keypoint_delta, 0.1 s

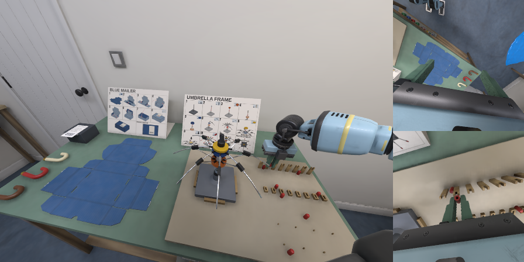R 337 471 394, -1 100 0, 99 1 -17, 12. L -513 65 78, 0 100 0, -98 0 -21, 110. Base. Head -12 36. Camera 1357, 0 59 81, 100 0 0

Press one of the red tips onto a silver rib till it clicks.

R501501500504500500495500501 L500500500
